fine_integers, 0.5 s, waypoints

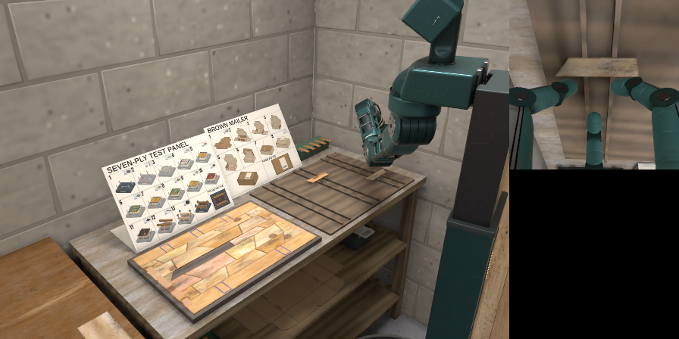R 328 -501 85, 3 -4 -100, 69 73 -1, 45, tips 0 -31 153, 26 15 152, -26 15 153. Base. Camera -203 1150 867, 51 -74 -44, -83 -56 -3
32837,-50107,8525,11423,28827,-387,4460,0,-3078,15275,2637,1523,15242,-2647,1529,15266,0,0,0

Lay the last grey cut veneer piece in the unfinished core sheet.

31942,-49282,7772,11447,29259,-25,4476,0,-3046,15310,2665,1539,15251,-2644,1526,15277,0,0,-1
